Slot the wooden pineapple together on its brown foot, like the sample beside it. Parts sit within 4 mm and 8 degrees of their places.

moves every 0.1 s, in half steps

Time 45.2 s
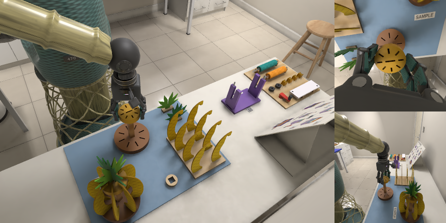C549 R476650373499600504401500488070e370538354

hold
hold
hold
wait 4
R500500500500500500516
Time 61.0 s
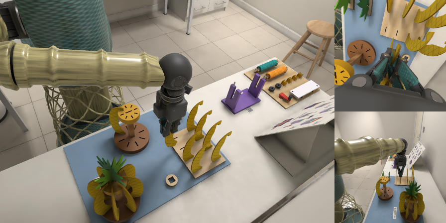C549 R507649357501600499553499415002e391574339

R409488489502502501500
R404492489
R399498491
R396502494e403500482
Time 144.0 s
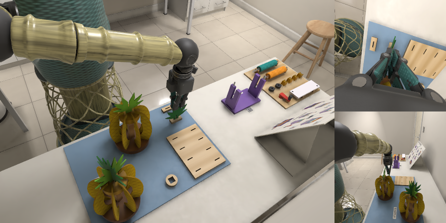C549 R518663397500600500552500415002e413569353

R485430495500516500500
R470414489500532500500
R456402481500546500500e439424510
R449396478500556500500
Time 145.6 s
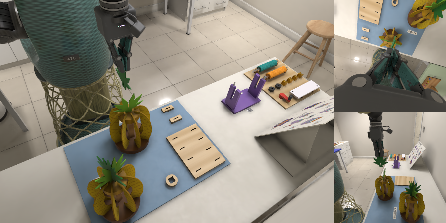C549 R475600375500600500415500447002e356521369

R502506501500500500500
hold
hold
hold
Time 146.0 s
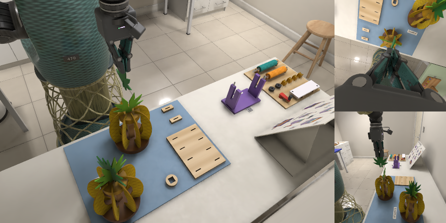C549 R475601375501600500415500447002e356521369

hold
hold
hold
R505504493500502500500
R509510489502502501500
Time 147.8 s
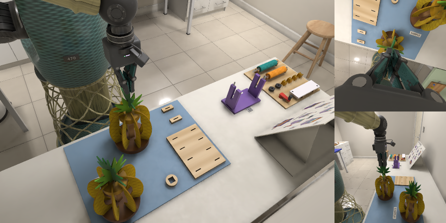C549 R477617372500600501415500448002e361526364

R503504499
hold
R500504500
R500504500
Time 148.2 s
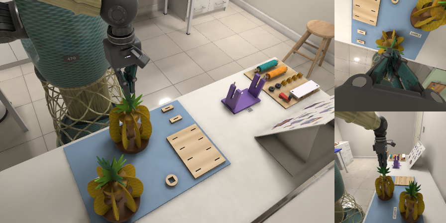C549 R477618372500600501415500448002e362527364

R500504500
R500504500
R499506502
R498508504
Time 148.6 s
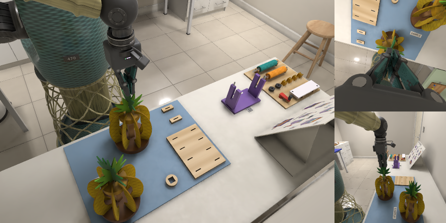C549 R477619372500600501415500448002e362527364

R498508504
R498510504
R498510504
R498510504
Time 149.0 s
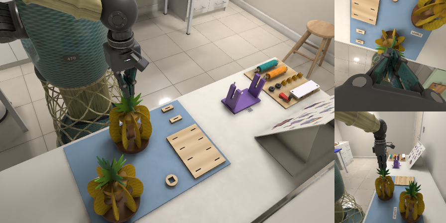C549 R477621373500600501415500448002e362527363

R499510502
R500512500
R500512500
R500510500
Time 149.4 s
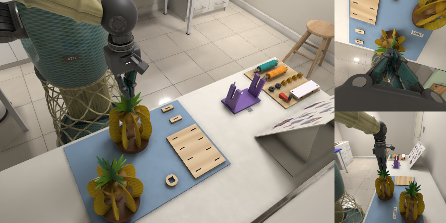C549 R476624373500600501415500448002e363528363

R500510500
R499508502
hold
hold
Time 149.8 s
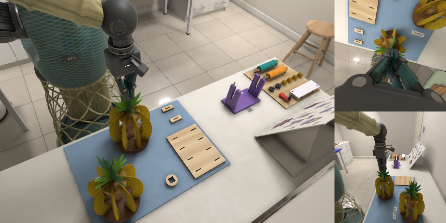C549 R476626373500600501415500448002e363528363

hold
R501500498500500500510
R501500498500500500508
hold
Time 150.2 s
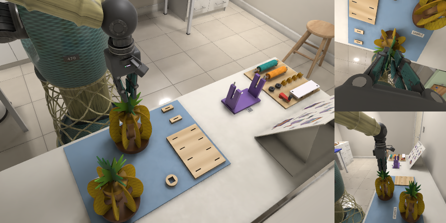C549 R476626373500600501415500448015e363528363

hold
hold
hold
R499468502
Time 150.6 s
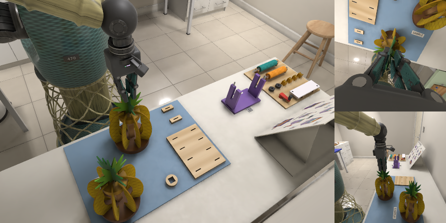C549 R476626373500600501415500448014e363528362

R503438503500500500540
R516432507500500500540
R533440510500500500540
R545448513500500500540
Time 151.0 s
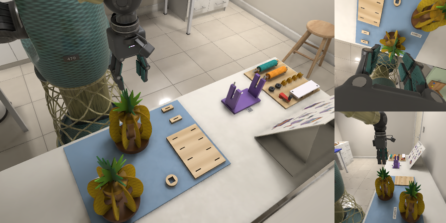C549 R481610374500600501415501448062e363525366

R547456516497500501540e539484526
R543464517498500499540e539486526
R537472514500500500518
R522484505
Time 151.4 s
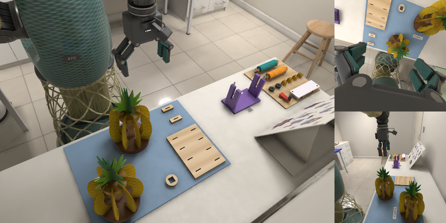C549 R490603378500600500415500448112e371522371

hold
hold
hold
hold
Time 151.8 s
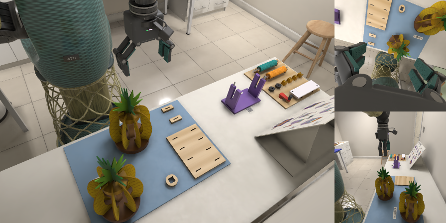C549 R490603377500600500415500448112e372522371

hold
hold
hold
hold
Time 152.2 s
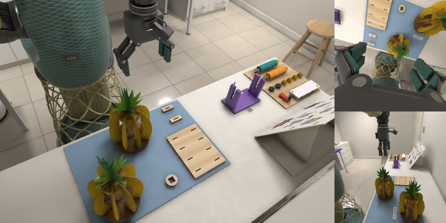C549 R490603377500600500415500448112e372522371

hold
hold
hold
hold
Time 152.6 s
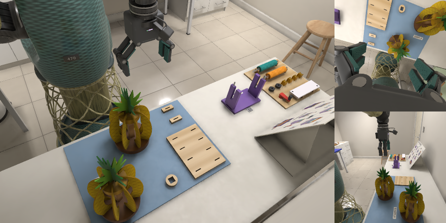C549 R490603377500600500415500448112e372522371

done
